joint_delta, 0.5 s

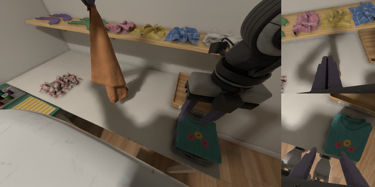R joints 100 27 -78 117 -74 100 -99, 335 -69 992, 0 0 -100, 20 -98 0, 61. L joints 147 64 -86 115 -77 104 -125, 397 293 1259, 67 2 -74, 3 -100 0, 3. Torso joints 315. Base. Head 24 49. Camera 141 32 1280, 60 26 -76, 41 -91 0

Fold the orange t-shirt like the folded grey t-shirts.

L502486499486506508590497 B500500500
